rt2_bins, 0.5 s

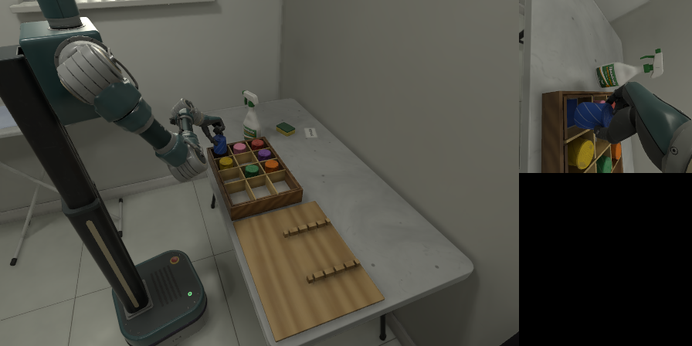R 462 128 139, 29 -38 -88, 81 59 2, 26, tips 15 18 124, 15 73 125, 6 43 72, -10 41 65, -21 39 59. Base. Camera 47 -879 815, 41 66 -63, 85 -53 0

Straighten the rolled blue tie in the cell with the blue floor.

0 130 128 110 128 128 128 192 128 128 128 128 128 128 128 128 128 128 128 128 128 128 128 128 128 128
